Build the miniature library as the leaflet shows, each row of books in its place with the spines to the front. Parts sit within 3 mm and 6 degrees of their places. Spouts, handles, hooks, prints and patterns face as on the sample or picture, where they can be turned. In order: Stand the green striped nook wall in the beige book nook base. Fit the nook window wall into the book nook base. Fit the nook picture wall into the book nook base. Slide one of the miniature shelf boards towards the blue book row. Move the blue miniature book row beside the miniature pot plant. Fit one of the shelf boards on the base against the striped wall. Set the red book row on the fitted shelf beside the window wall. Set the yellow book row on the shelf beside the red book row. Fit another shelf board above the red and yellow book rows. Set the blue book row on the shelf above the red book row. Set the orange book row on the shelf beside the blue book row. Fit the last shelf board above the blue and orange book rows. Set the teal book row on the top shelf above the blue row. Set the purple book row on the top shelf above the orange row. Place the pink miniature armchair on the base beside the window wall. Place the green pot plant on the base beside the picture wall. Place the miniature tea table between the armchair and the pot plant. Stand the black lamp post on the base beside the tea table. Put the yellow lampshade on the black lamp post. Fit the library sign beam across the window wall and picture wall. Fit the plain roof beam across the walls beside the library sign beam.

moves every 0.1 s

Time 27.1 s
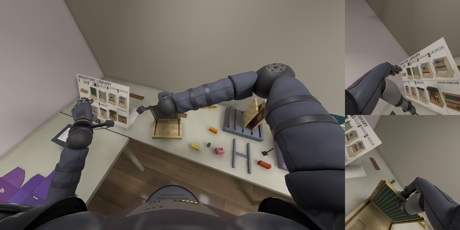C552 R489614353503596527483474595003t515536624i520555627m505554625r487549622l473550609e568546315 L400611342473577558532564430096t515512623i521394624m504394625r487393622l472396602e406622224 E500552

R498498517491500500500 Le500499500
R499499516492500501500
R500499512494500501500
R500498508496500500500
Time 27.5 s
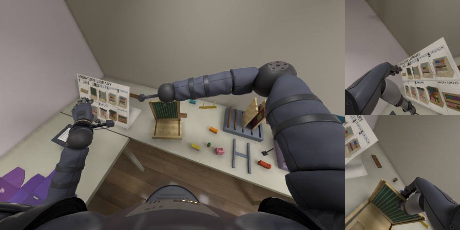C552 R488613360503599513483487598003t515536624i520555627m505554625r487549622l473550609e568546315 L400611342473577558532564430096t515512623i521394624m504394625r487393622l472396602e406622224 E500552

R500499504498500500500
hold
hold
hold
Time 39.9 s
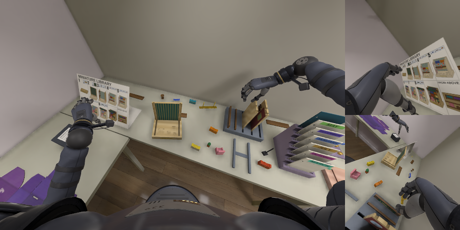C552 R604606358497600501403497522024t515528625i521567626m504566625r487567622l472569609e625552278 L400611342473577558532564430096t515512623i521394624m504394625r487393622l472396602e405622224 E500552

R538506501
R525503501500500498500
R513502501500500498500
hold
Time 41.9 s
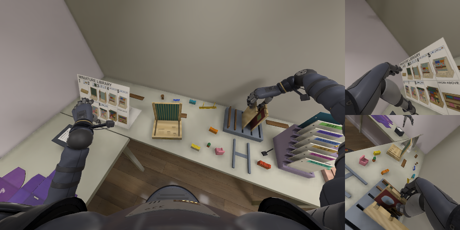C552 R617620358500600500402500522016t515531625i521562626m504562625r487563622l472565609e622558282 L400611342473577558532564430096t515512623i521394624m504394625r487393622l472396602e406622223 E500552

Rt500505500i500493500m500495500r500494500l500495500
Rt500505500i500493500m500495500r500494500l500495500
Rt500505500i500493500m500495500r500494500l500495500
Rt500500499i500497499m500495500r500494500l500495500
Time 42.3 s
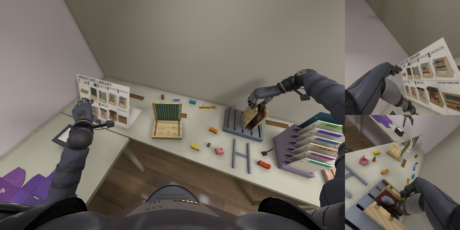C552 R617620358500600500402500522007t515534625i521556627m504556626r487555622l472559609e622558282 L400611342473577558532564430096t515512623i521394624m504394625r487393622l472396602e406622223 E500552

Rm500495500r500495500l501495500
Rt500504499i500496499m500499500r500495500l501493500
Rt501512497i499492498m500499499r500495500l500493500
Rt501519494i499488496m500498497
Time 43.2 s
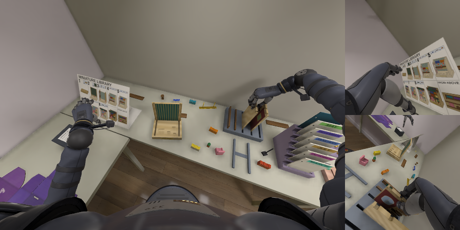C552 R617620358500600500402500522003t516536625i521554627m504553624r487550622l472549609e622558282 L400611342473577558532564430096t515512623i521394624m504394625r487393622l472396602e406622223 E500552

hold
R500492500
R500484500
R500479499
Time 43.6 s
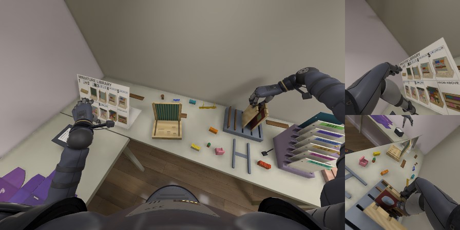C552 R617617358500600500402500522003t515536625i521554627m504553624r487550622l472549609e622557282 L400611342473577558532564430096t515512623i521394624m504394625r487393622l472396602e406622223 E500552

R499479499
R500484500
R500490500
R500495500
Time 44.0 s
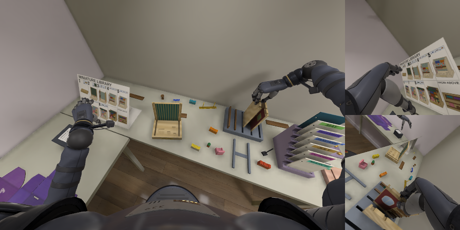C552 R617611358500600501402500522003t516536625i521555627m504553624r487549622l472549609e623554281 L400611342473577558532564430096t515512623i521394624m504394625r487393622l472396602e406622223 E500552

hold
hold
hold
R491495496e505493493
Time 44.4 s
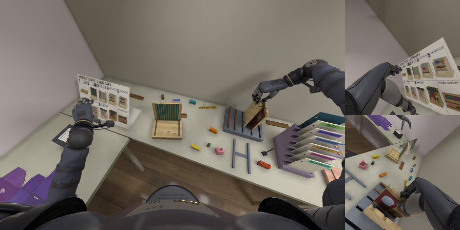C552 R617610358500600500402500522003t516536625i521555627m504553624r487549622l472549609e623554281 L400611342473577558532564430096t515512623i521394624m504394625r487393622l472396602e406622223 E500552

R482489491 Le500502501
R473483487500499500500
R466482484500498500500
R461481484501497500500e510491485
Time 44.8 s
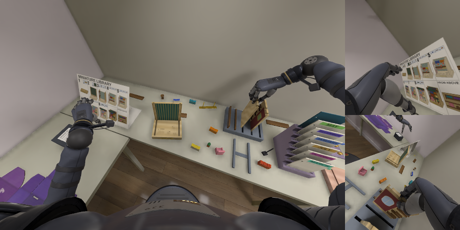C552 R606604353501600501402500520003t516536625i521555627m504553624r487549622l472549609e628551274 L400611342473577558532564430096t515512623i521394624m504394625r487393622l472396602e406622224 E500552

R460484483500496500500e508492488
R460485484500495500500e504495492
R459488485500495500500t500521492i499485494m500498499e502496495
R458490485501496501500e501496498
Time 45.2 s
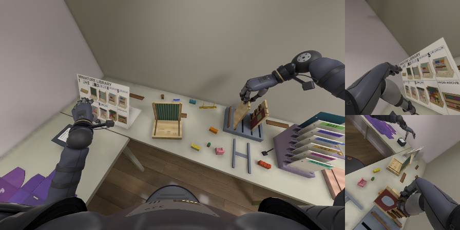C552 R589598347501600501401501514003t516536625i521555627m504553624r487549622l472549609e630548270 L400611342473577558532564430096t515512623i521394624m504394625r487393622l472396602e406622224 E500552

R458491485501496501500e500497500
R458494485500495501500e498498504
R457495487500495500500e497498506
R456497488501496500500e496498508
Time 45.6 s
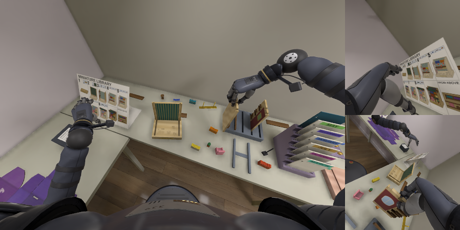C552 R573595341500600502400500508003t516535625i522555627m504553624r487549622l472549609e629547271 L400611342473577558532564430096t515512623i521394624m504394625r487393622l472396602e406622224 E500552

R456498488501496501500e494498511
R456500488500495501500
R456501490500495500500
R455502492501496500500
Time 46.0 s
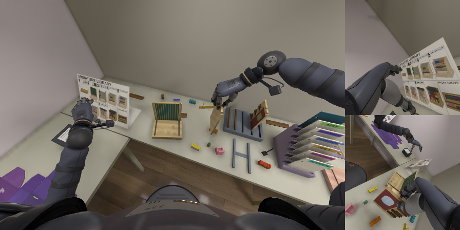C552 R551595336500600503400500500003t516535625i522555627m504553624r487549622l472549609e626546278 L400611342473577558532564430096t515512623i521394624m504394625r487393622l472396602e406622224 E500552

R455503494501496501500
R455505495501496501500e482498524
R456506496501496500500e480496525
R456506498501495500500e476499527
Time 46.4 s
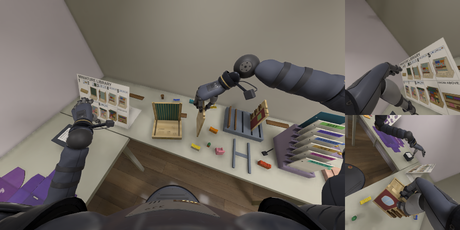C552 R532597334500600504400500494003t516536625i522555627m504553624r487549622l472549609e618546288 L400611342473577558532564430096t515512623i521394624m504394625r487393622l472396602e406622224 E500552

R455507499501495501500e472501528
R455507501501496501500t499521492i498485494m500499500r502494497e472501526
R456507502501496501500e470502525
R456509502501496500500e466502525
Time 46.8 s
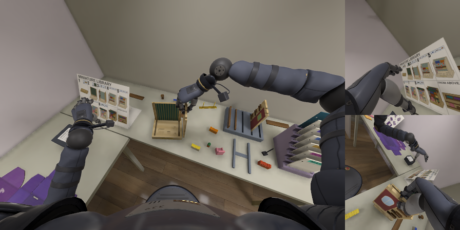C552 R515600334499600505401500488003t515536625i521555627m504553625r487549622l472549609e605546300 L400611342473577558532564430096t515512623i521394624m504394625r487393622l472396602e406622224 E500552

R456510503501496500500r501495497e464505524
R456509504501495501500e463506521
R457510505501495501500e462507520
R457511506501496500500e460507517
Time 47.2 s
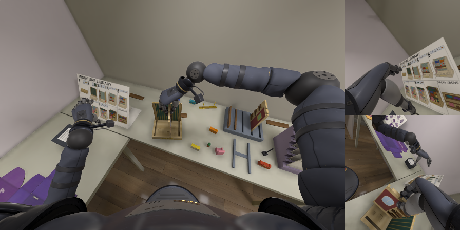C552 R493605336498600506402500480003t515536625i521555627m504553625r488549622l472549609e589549310 L400611342473577558532564430096t515512623i521394624m504394625r487393622l472396602e406622224 E500552

R458510506501496501500r501496498e459507515
R462510506501496501500e463509511
R467509505501497501500e468508508
R478506503501498500500
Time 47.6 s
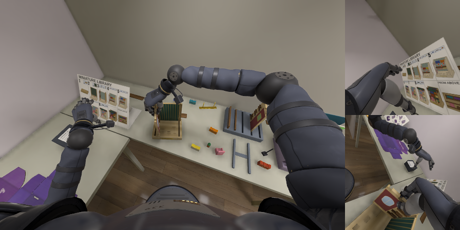C552 R476610338497600506403499475003t515536625i521555627m504553625r488550622l472549609e573552315 L400611342473577558532564430096t515512623i521394624m504394625r487393622l472396602e406622223 E500552

R488503502
hold
R500500500500500501500
hold
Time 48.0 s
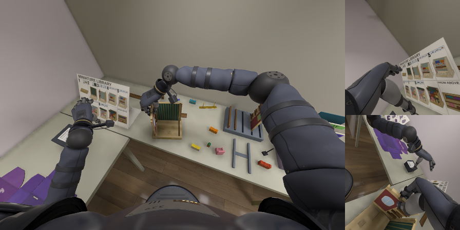C552 R473610339497600507403499474003t515536625i521555627m504553625r488550622l472549609e570553315 L400611342473577558532564430096t515512623i521394624m504394625r487393622l472396602e406622224 E500552

hold
R500501503
R500502506501501499500
R500502507
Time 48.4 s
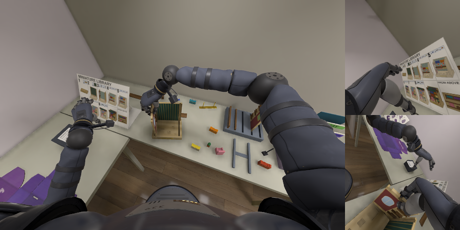C552 R473611340498600507403500475003t515536625i521555627m504553625r488550622l472549609e569553315 L400611342473577558532564430096t515512623i521394624m504394625r487393622l472396602e406622224 E500552

R501500507500500499500
R502499504
R503499502
R505500501
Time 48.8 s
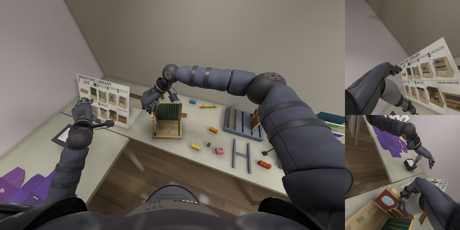C552 R474611342499600507403500475003t515536625i521555627m504553625r488550622l472549609e568554315 L400611342473577558532564430096t515512623i521394624m504394625r487393622l472396602e406622224 E500552

R505500500
R504499500
R503499501
hold
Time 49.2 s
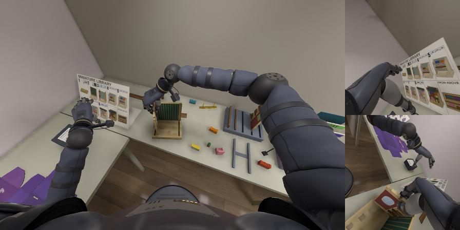C552 R476611343498600507403500474003t515536625i521554627m504554625r488551622l472549609e570554315 L400611342473577558532564430096t515512623i521394624m504394625r487393622l472396602e406622224 E500552

R501500502
R498499502500502500500
R495499502499504500500
R494500502499506500500
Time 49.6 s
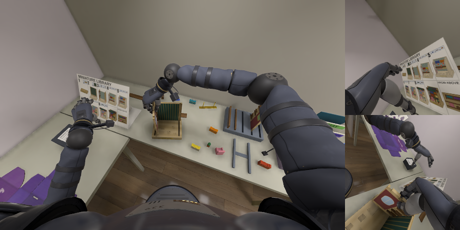C552 R475611344499600506403500477003t515536625i521554627m504554625r488551622l472549609e569554315 L400611342473577558532564430096t515512623i521394624m504394625r487393622l472396602e406622224 E500552

R494500503499506500500
R495499503498505500500
R496499504498505500500
R497500505497503500500
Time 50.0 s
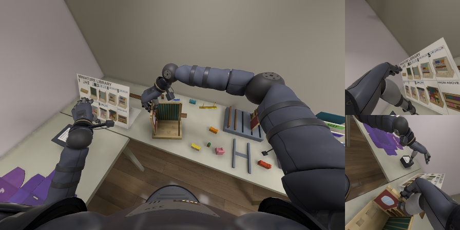C552 R473611345499600503401500486003t515536625i521554627m504554625r488551622l472549609e567553316 L400611342473577558532564430096t515512623i521394624m504394625r487393622l472396602e406622224 E500552

R499500506497501501500
R500500507496500501500
R500500507496500500500
R500501506497500500500e493499501
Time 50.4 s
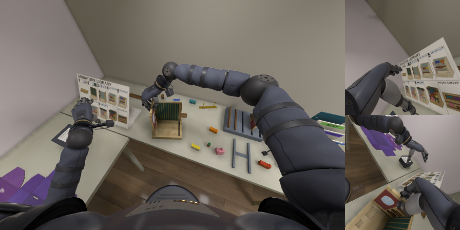C552 R472611348499600497401498487003t515536625i521554627m504554625r488551622l472549609e564556316 L400611342473577558532564430096t515512623i521394624m504394625r487393622l472396602e406622224 E500552

R500502504498500500500e496500500
R500503502e497503500
R501504501e499503500
R501505500m501498499r500496498e500503500
